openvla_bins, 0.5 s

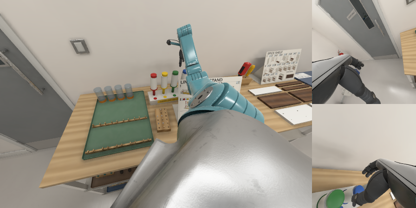R 189 -297 743, 2 70 71, 50 -63 60, 67, tips 15 6 124, 22 87 126, 4 87 125. L -536 164 -34, 0 70 72, 85 38 -37, 96, tips 15 12 123, 21 -106 124, 4 -106 125. Base. Head -58 46. Camera 619, 0 -70 -72

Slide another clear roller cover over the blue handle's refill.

33 133 120 128 83 84 182 128 127 128 128 128 128 128 128 128 128 128 128 128 128 128 255 128 128 128 128 128 128 128 128 128 128 128 128 128 128
